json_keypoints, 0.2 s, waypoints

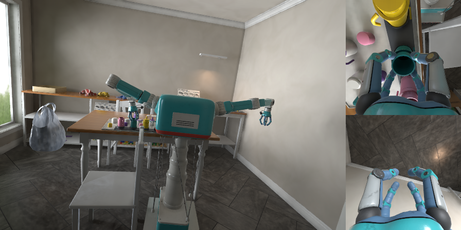R 306 -802 193, -1 1 -100, 95 -32 -1, 31, tips 0 -22 123, 22 0 123, 0 22 123, -22 0 123. L 277 437 107, 1 -18 -98, -72 -68 12, 42, tips 0 28 122, 28 0 123, 0 -27 123, -28 0 123. Base. Camera -1401 133 509, 98 -3 -19, -1 -99 12
{"right": {"points": [306.7, -803.4, 313.0, 281.4, -794.2, 193.3, 329.8, -810.6, 192.7], "thumb": [0.0, -22.3, 122.9], "index": [21.8, 0.0, 122.9], "middle": [0.0, 22.2, 123.2], "ring": [-22.2, 0.0, 122.9]}, "left": {"points": [275.8, 458.8, 224.9, 254.6, 415.7, 110.7, 299.5, 458.1, 103.3], "thumb": [0.0, 28.2, 122.5], "index": [27.8, 0.0, 122.9], "middle": [0.0, -27.4, 122.8], "ring": [-27.7, 0.0, 122.8]}, "base": [0.0, 0.0, 0.000]}

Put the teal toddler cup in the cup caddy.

{"right": {"points": [306.7, -803.3, 312.8, 281.9, -794.0, 193.0, 330.3, -810.5, 192.7], "middle": [0.0, 21.5, 123.1], "ring": [-20.6, 0.0, 122.9]}, "left": {"points": [275.3, 458.5, 224.5, 252.7, 413.6, 110.5, 300.7, 459.8, 102.5], "thumb": [0.0, 31.9, 122.5], "index": [30.5, 0.0, 123.1], "middle": [0.0, -30.2, 123.0], "ring": [-31.4, 0.0, 123.2]}, "base": [-1.1, 0.0, 0.000]}
